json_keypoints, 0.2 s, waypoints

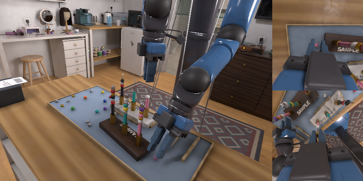R 453 63 194, 0 0 -100, -55 -83 0, 11. L 578 200 48, 49 -10 -87, -19 -98 0, 23. Base. Camera 892 354 404, -71 -55 -45, -64 77 7
{"right": {"points": [452.5, 63.4, 314.4, 461.2, 75.9, 194.3, 443.9, 49.8, 194.4]}, "left": {"points": [518.8, 211.6, 151.4, 573.9, 178.9, 47.7, 581.9, 220.7, 47.5]}, "base": [0.0, 0.0, 0.000]}

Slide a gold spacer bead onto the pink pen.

{"right": {"points": [452.2, 63.2, 310.4, 460.7, 75.1, 190.4, 444.5, 50.7, 190.4]}, "left": {"points": [518.8, 211.6, 151.3, 573.7, 178.9, 47.6, 581.7, 220.7, 47.4]}, "base": [0.0, 0.1, 0.000]}
